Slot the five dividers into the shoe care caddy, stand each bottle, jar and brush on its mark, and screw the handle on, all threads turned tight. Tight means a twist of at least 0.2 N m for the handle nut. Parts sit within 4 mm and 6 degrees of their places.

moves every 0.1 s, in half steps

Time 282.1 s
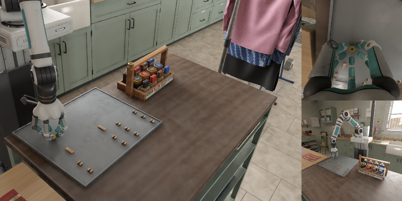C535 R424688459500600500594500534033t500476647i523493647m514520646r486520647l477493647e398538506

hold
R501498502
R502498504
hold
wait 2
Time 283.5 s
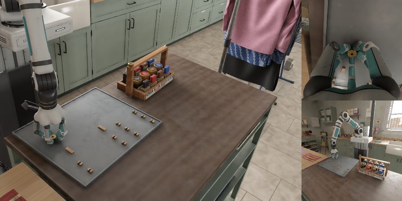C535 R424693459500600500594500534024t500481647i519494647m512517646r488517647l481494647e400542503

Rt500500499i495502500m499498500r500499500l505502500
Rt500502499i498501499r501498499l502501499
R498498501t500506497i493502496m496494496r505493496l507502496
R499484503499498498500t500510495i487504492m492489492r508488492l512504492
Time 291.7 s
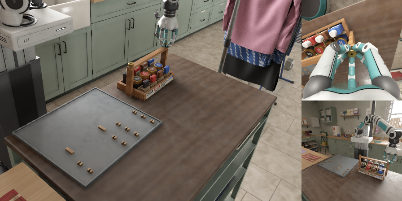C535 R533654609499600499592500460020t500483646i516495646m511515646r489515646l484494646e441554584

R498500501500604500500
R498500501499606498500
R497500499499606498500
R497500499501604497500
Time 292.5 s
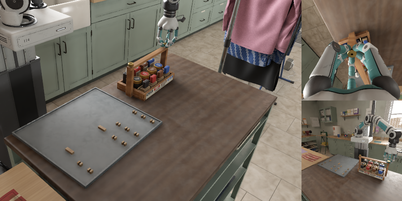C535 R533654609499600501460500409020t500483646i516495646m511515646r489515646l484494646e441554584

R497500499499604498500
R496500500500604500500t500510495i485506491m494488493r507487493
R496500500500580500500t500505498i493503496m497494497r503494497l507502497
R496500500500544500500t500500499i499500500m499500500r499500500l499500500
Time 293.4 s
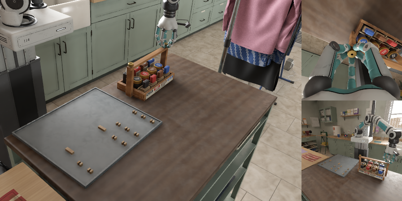C535 R533655609500600500410500456025t500480647i519494647m512517647r488517647l482494647e441554584

R497496499500490500500i505499499r498503499
R497496499500450500500t500497500i504499500r499502500l497499500
R497498499500412500500m500500501l498500501
R496498500500398500500
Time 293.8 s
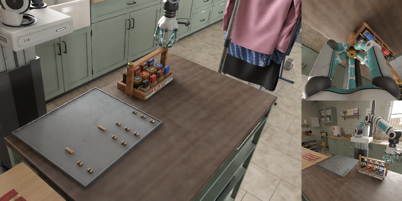C535 R533655609500600500431500428032t500476646i523493646m514520646r486520646l478492646e441554584

R496496500500396500500l499500500
R497496499500396500500
R497498499500396500500
R497498499500394500500
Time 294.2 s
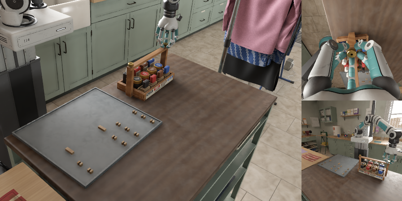C535 R533655609499600500502500400032t500476647i523493647m514519647r486520647l478493646e441554584

R496498500502394499500
R496498500502396499500
R497496499500396500500
R497496499500394500500
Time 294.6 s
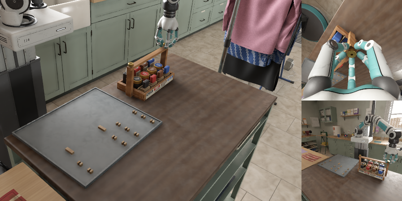C535 R533654609500600500573500432032t500476647i523493647m514519647r486520647l478492646e441554584

R496498500500394500500
R496498500500396500500
R497496499500396500500
R497498499500396500500
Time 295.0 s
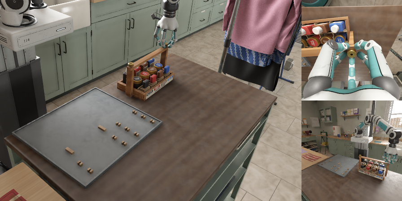C535 R533654609500600500600500505032t500476647i523493647m514519647r486520647l478492646e441554584

R497498499500394500500
R496498500500394500500
R496496500500396500500
R496496500500396500500
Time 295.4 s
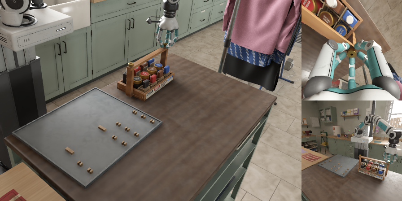C535 R533655609500600500567500575032t500476647i523493647m514519647r486520647l478492646e441554584

R497498499500394500500
R497498499500394500500
R497498499500396500500
R496498500499396498500
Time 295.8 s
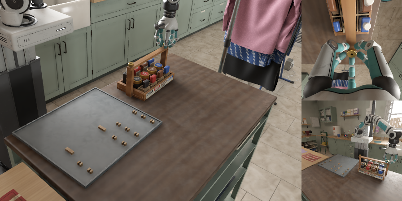C535 R533655609500600500493500600032t500476647i523493647m514519647r486520647l478492646e441554584

R496498500499396498500
R496496500500394500500
R497496499500394500500
R497498499500396500500t500501500i499500500m499499500r500499500
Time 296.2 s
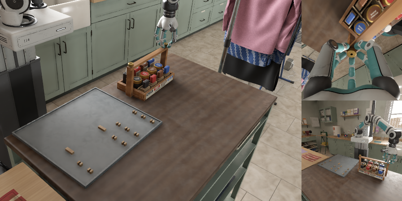C535 R533655609500600500424500565032t500476647i523493647m514519647r486520647l478492646e441554584

R497498499500396500500t500504500i496501500m497496500r502496500l504501500
R496498500500396500500t500505500i495501500r503496500
R496494500500430500500t500505500i495502500m497496500r503496500l504502500
R497490499500480500500t500505500i495502500m497495500r503496500l504502500
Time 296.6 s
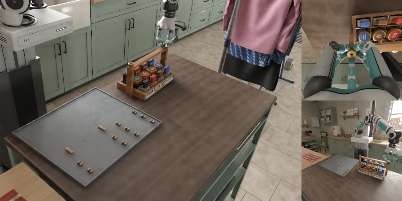C535 R533654609500600500400500502023t500480647i519494647m512516647r488516647l481493647e441554584

R497490499500534500500t500500499i495502500m500499500r503496500l505502500
R496494500502578499500t500502499i497501499m498497498r502498499l503501499
R496496502502598499500t500506497i492502495m493492494r505493495l508502495
R497496499500602500500t500511495i487505491m489488491r507488491l513503491
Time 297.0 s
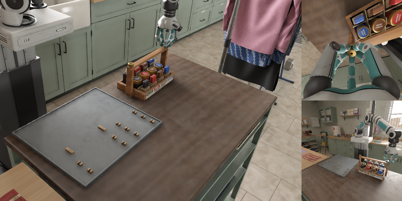C535 R533654609500600501412500547021t500481647i518494647m512515647r490515647l482495647e441553584

R497494499500604500500t500512494i485506490m488487490r508487491l516504491
R498494501500604500500l515503492
R498494501500604500500i486504492
R496494500499602498500l514504492
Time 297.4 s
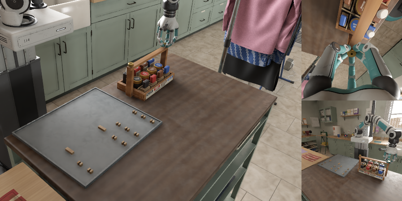C535 R533654609500600500470500596019t500482646i517495646m511514647r490514646l483494646e441554584

R497494499499602498500
R497494499500604500500
R497492499500604500500
R497492499500604500500
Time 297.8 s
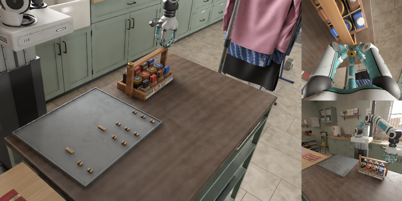C535 R533654609500600499546500589019t500482646i517495646m511514647r490514646l483494646e441553584

R497494499500604500500
R497494499500602500500
R497492499499602498500
R496492500499604498500
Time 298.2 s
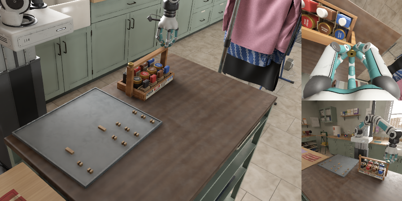C535 R533654609500600499595501531019t500482646i517495646m511514647r490514646l483494646e441554584

R496492500502604499500
R497492499502602499500
R497492499500602500500
R496492500499604498500m488488491
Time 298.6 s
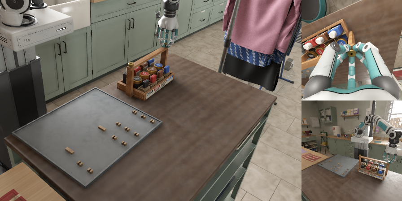C535 R533654609499600500589501455019t500482646i517495646m511514647r490514646l482494646e441554584

R496492500499604498500
R496492500500604500500
R496492500500604500500
R496492500500602500500
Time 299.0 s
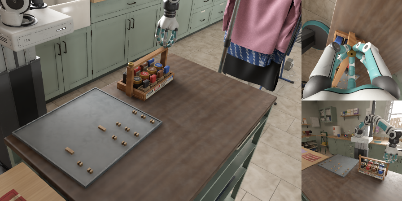C535 R533654609499600500531500405019t500482646i517495646m511514647r490514646l482494646e441554584

R496492500500602500500
R496492500499604498500
R496492500499604498500
R496492500500602500500
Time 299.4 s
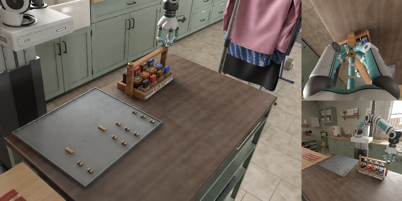C535 R533654609500600500455500410019t500482646i517495646m511514647r490514646l483494646e441553584

R496492500500602500500
R496492500500590500500t500506496i491502495m493493495r505492495l509503495
R496492500500556500500t500501499i499500499m499499499r501499499l502501499
R496492500500524500500t500499500i501500500m500501500r500501500l499500500
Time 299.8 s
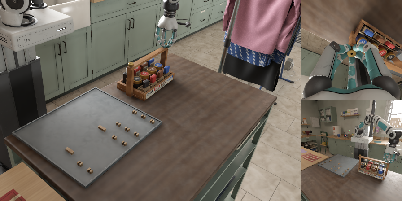C535 R533654609499600500412500453021t500481646i517494646m511515647r489515647l482494646e441553584

hold
Rm500500499r499500500l499500500
Rt500499500i500500499m500500499r499501500l499499500
Rt500496500i503499500m502503500r497503500l496499500
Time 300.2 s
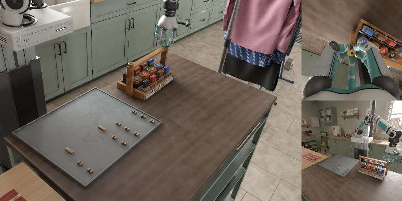C535 R533653609499600500410500456024t500480647i519494646m512516647r488516647l480493647e441553584

Rt500496500i504499500m502503500
Ri503499500l498499500
R497498499499488498500
R497498499499448498500
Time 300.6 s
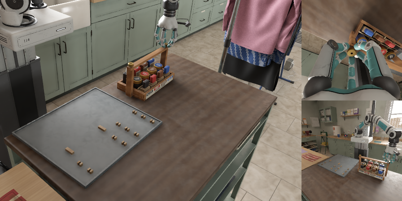C535 R533654609500600500415500448031t500476647i522493646m514519647r486519647l478492646e441553584

R496498502500412500500r500501500
R496498500500398500500
R497498499500394500500i500499500l499500500
R497496499500394500500
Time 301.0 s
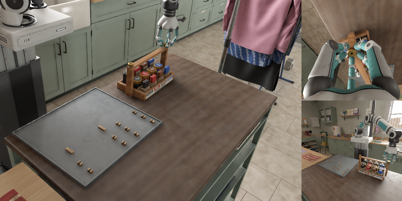C535 R533654609500600500475500403032t500476647i522493646m514519647r486519647l477492646e441553584

R497496499500396500500
R496496500500396500500
R496498500501394502500
R497498499501394502500
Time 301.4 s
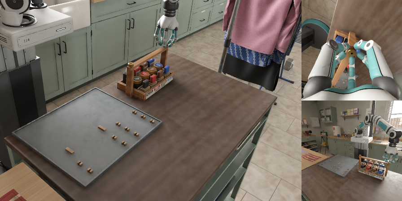C535 R533654609499600500552500415032t500476647i522492646m514519647r486519647l477492647e441554584

R497498499500396500500
R496498500500396500500
R496496500500394500500
R497496499500394500500
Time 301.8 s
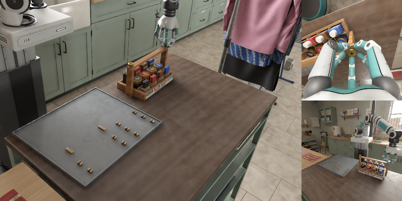C535 R533654609500600499597500477032t500476647i522492646m514519647r486519647l477492647e441554584

R497498499500396500500
R497498499500396500500
R496498500500396500500
R496496500500394500500
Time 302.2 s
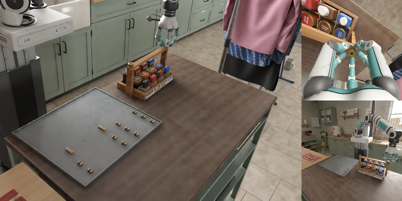C535 R533654609500600499585500553032t500476647i522492646m514519647r486519647l477492647e441553584

R497496499500394500500
R497498499500396500500
R496498500500396500500
R496496500500394500500
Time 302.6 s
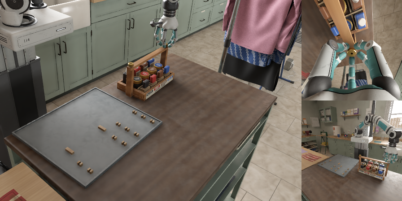C535 R533654609500600500521500598032t500476647i522492646m514519647r486519647l477492647e441553584

R498496501500394500500
R497498499500396500500
R496498500500396500500
R496496500500396500500
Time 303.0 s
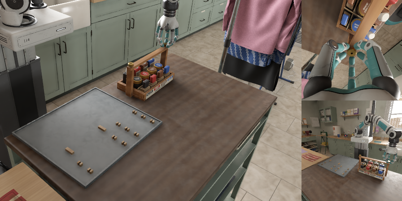C535 R533654609500600500453500588032t500476647i522492646m514519647r486519647l477492647e441553584

R496496500500396500500
R497498499500394500500t500502500i499501500m499499500r501498500l501501500
R497498499500394500500t500505500i496502500m497496500r503496500l504502500
R497498499500398500500t500505500r503495500
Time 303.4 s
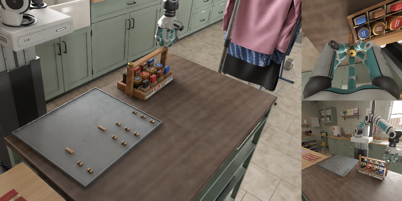C535 R533654609500600500402500519026t500479647i520493647m513517647r488517647l479493647e441554584

R496498500502436499500t500505500i495501500m497496500r503495500l505501500
R496498500502486499500t500505500i495501500m496495500r503495500l505501500
R497498499500538500500t500501500i499500500m498497500r501500500l505501500
R497500499500580500500t500503498i497501498m498497498r503497498l502501499
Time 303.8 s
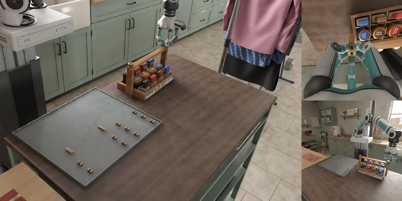C535 R533654609500600500402500521022t500481648i519493648m511515648r489515648l482495648e441553584

R496500500500600500500t500507496i491503495m494493494r506491494l508502495
R496500500500604500500t500511494i486505492m490489491r509487491l513503492
R497498499500604500500t500513494i484506491m489487491r510485490l515504491
R497496499500604500500t500512494r510486491l515503492
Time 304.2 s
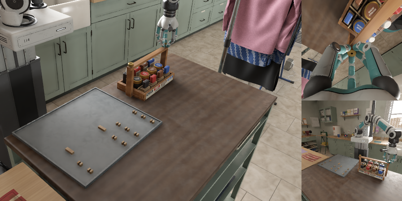C535 R533654609500600500446500584019t500483647i518494646m511514646r489514647l483495646e441553584

R496496500500602500500
R496496500500602500500
R496496500500604500500
R496496500500604500500
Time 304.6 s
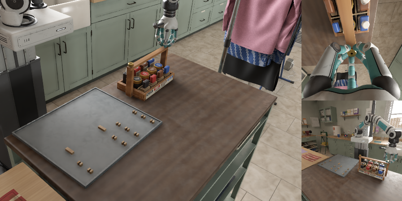C535 R533654609500600500520500598019t500483647i517494646m511514647r489514647l483495646e441553584

R496496500500602500500
R497496499500602500500
R497496499500604500500
R496496500500604500500i485506492l515502492
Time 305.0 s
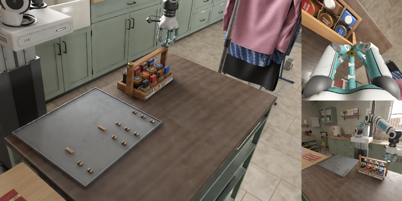C535 R533654609500600500583500555019t500483647i517494646m511514647r489514647l483495646e441553584

R496496500500604500500
R496496500500604500500
R497496499500602500500
R497496499500602500500
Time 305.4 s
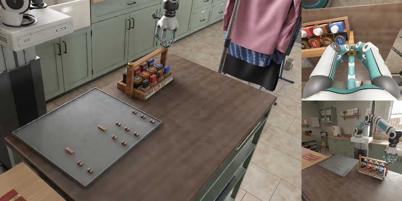C535 R533654609499600500598501481019t500483647i518494647m511514647r489514647l483495646e441554584

R496496500500604500500
R496496500499604498500
R496496500499604498500
R497496499500602500500l515501492
